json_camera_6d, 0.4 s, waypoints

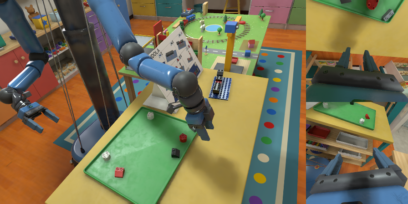R -475 101 940, 82 58 0, -25 34 -91, 94. L 191 105 732, 44 71 55, 43 -71 56, 41. Base. Camera 709, -12 -76 -64
{"right": {"position": [-0.475, 0.101, 0.940], "rotation": [0.523, -0.741, -0.422, -0.246, 0.343, -0.907], "gripper": 0.094}, "left": {"position": [0.191, 0.105, 0.732], "rotation": [-0.788, 0.005, 0.615, 0.433, -0.706, 0.561], "gripper": 0.041}, "base": [0.000, 0.000, 0.000]}

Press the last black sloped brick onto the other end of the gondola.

{"right": {"position": [-0.475, 0.101, 0.940], "rotation": [0.522, -0.741, -0.422, -0.246, 0.343, -0.907], "gripper": 0.094}, "left": {"position": [0.086, 0.168, 0.795], "rotation": [-0.881, 0.252, 0.400, 0.152, -0.650, 0.744], "gripper": 0.041}, "base": [0.000, 0.000, 0.000]}
